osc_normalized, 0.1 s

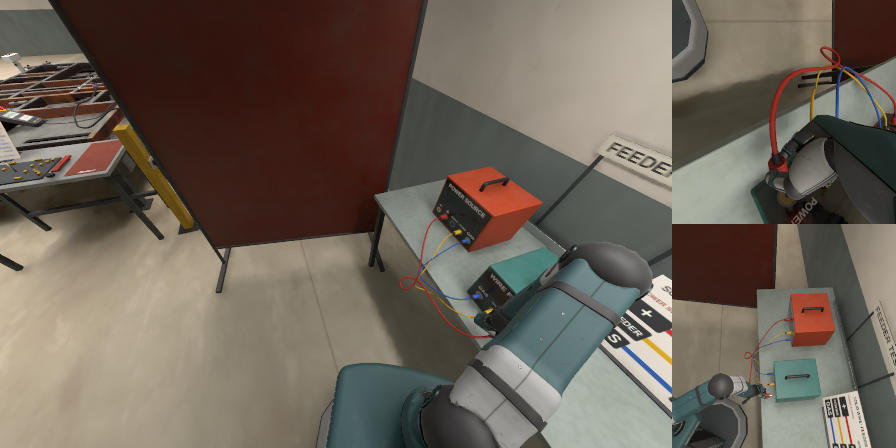R 398 -335 863, -11 -70 -71, 70 45 -56, 9, tips 18 30 124, 17 64 125, 6 45 62. Base. Camera 19 188 1749, 67 13 -73, 19 -98 0

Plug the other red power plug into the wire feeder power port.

[0.000, 0.000, 0.000, 0.000, 0.000, 0.000, 1.00, 0.000, 0.000, 0.000, 0.000, 0.000, 0.000, 0.000, 0.000, 0.000, 0.000, 0.000, 0.000]
